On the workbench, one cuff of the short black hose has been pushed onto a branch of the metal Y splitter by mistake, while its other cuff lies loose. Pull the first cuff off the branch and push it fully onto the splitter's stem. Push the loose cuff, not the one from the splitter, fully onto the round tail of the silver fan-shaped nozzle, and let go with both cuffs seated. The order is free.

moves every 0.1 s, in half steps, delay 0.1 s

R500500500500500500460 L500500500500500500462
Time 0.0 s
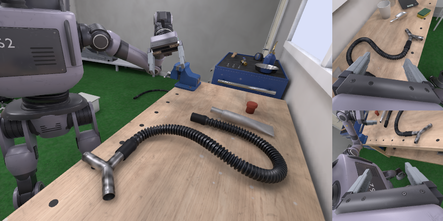C529 R393517361565567537507542410094e314531313 L504542394513563423406532511094e487562482

R507506497498502500460 L496502497
R515514495498504500460 L494508491500502502500
R528526492496508501470 L490516481502504502500
R542540484491510502500 L483524474502506502500
R555554479487514501500 L477530465501508504500
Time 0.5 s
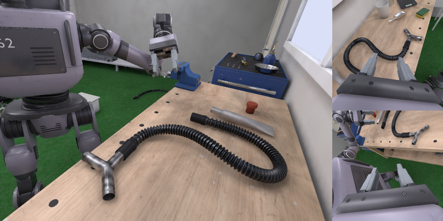C529 R398522359566569531502539408052e316532313 L501546390510564424406530513056e487562482

R566564475487518501500 L472536457501510506500
R573568472485520501500 L471540455503510507500
R575570473485520501500 L469540455503510507500
R575572473485520501500 L471540455501510506500
R575572473484522501500 L471540455501510506500
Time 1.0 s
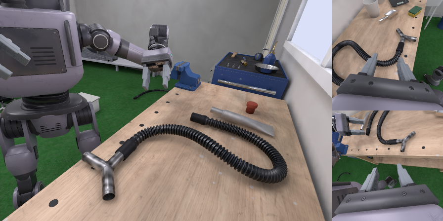C529 R418540352568572510485527405052e327536313 L493556378499565424406524523056e490558480

R576570471484522501500 L469540453501510506500
R574570470485520501500 L469540453501510506500
R574570470485520501500 L469540453501510506500
R573570472484522501500 L471540453503510507500
R573570472484522501500 L472540455503510507500
